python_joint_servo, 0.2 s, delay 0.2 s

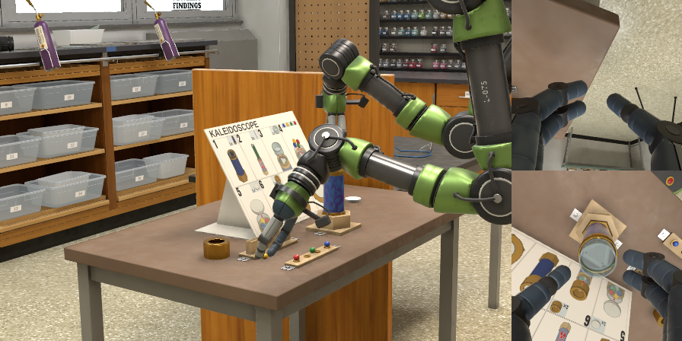R joints -21 23 103 -37 -104 -130, 580 -99 209, 0 0 -100, -70 71 0, 52, tips 0 -35 145, 12 34 146, -12 34 146. L joints 11 -19 125 -43 -84 -76, 416 371 87, 47 15 -87, -31 95 0, 20, tips 0 19 145, 12 -18 147, -12 -18 147. Torso joints 669. Base. Camera -581 1553 540, 64 -74 -19, -76 -65 -2
right.servo_j([-0.365, 0.401, 1.805, -0.648, -1.816, -2.276])
right.gripper.move(0.052)
right.move_thumb(0.000, -0.035, 0.145)
right.move_index(0.012, 0.034, 0.146)
right.move_middle(-0.012, 0.034, 0.146)
left.servo_j([0.193, -0.325, 2.175, -0.755, -1.464, -1.326])
left.gripper.move(0.020)
left.move_thumb(0.000, 0.019, 0.145)
left.move_index(0.012, -0.018, 0.147)
left.move_middle(-0.012, -0.018, 0.147)
torso.move(0.669)
base.move(0.000, 0.000, 0.000)

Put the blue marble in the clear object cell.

right.servo_j([-0.343, 0.218, 2.001, -0.811, -1.739, -2.190])
right.gripper.move(0.053)
right.move_index(0.012, 0.035, 0.146)
left.servo_j([0.074, -0.293, 2.189, -0.478, -1.797, -0.788])
left.move_thumb(0.000, 0.020, 0.145)
